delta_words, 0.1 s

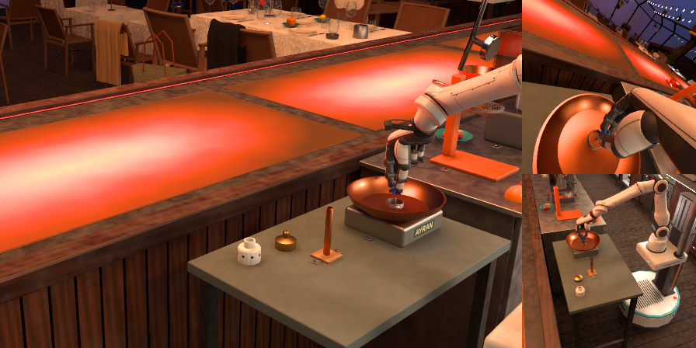R 401 716 1851, 0 100 0, -17 0 99, 5, tips 22 53 177, 33 80 178, 9 79 178, -14 61 80, -31 59 73. Base. Camera 1673, 1 36 93, 100 -3 0

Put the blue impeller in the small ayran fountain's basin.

R down 7 near 1 tipaway 2 close 5t500507498i500498499m500496498r500500500l501500500 B500500500
